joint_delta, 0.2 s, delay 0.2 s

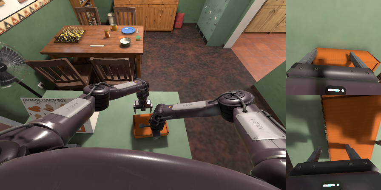R joints 67 14 -120 89 -52 -25 61, 348 -39 84, 5 1 -100, 97 22 5, 80. L joints 59 3 -96 38 -66 -8 137, 495 57 76, -12 -2 -99, 21 -98 0, 110. Torso joints 932. Base. Camera 128 10 851, 56 7 -83, 13 -99 0

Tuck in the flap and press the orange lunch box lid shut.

R530527514577458489544499 L523562527610461474540500 T499 B500500500
